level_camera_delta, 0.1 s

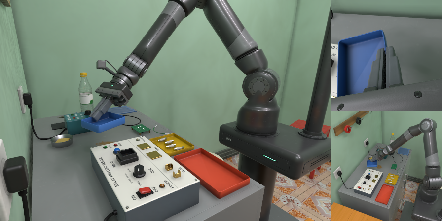R -212 193 586, -47 59 -65, -81 0 58, 3. Camera 329, 0 29 96, 100 0 0

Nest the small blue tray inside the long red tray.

R547500483499479499501
